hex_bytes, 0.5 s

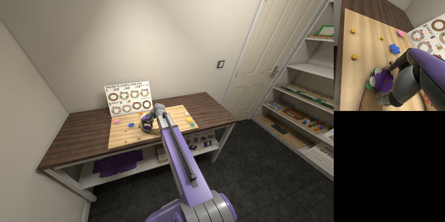R -162 665 628, 0 100 -4, -93 1 38, 33, tips 15 11 122, 15 82 123, 7 35 85, -8 31 76, -18 31 68. Base. Camera 735, 0 62 78, 100 0 0

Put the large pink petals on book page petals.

8118966F37FF801855A4780080E8008008008007F380280B8008008007FC80780E800800800
